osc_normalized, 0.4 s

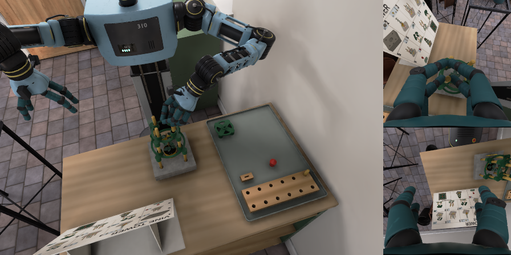R 443 -250 446, 0 0 -100, 0 100 0, 112, tips 19 -66 131, 19 66 131, -19 66 131, -19 -66 131. L 452 76 313, 19 -68 -70, -95 -30 3, 0, tips 19 8 131, 19 -6 131, -19 -11 131, -19 13 132. Base. Camera 960 114 951, -59 4 -81, 16 99 -6

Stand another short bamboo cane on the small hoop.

[0.000, 0.000, 0.000, 0.000, 0.000, 0.000, -1.00, 0.000, 0.000, 0.000, 0.000, 0.000, 0.000, 0.000, 0.000, 0.000, 0.000, 0.000, 0.000, 0.010, 0.006, -0.116, -0.001, 0.031, 0.000, 1.00, 0.000, 0.000, 0.000, 0.000, 0.000, 0.000, 0.000, 0.000, 0.000, 0.000, 0.000, 0.000, 0.000, 0.000, 0.000]
